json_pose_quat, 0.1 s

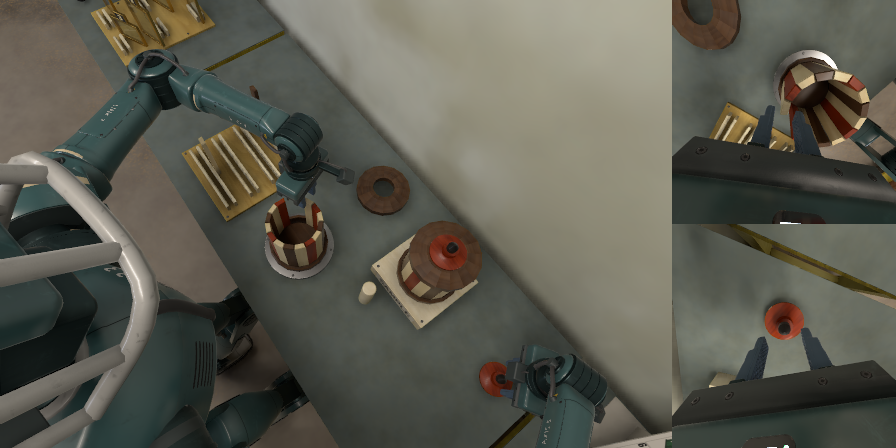R 548 -392 74, 0 0 -100, -84 -54 0, 47. L 419 145 169, 0 0 -100, -92 -38 0, 26. Base. Camera 256 -169 871, 24 30 -93, 81 -58 2
{"right": {"position": [0.548, -0.392, 0.074], "rotation": [0.001, -0.878, 0.478, 0.002], "gripper": 0.047}, "left": {"position": [0.419, 0.145, 0.169], "rotation": [0.000, -0.831, 0.556, 0.002], "gripper": 0.026}, "base": [0.000, 0.000, 0.000]}

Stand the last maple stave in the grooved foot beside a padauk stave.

{"left": {"position": [0.406, 0.175, 0.180], "rotation": [0.000, -0.816, 0.578, 0.001]}}
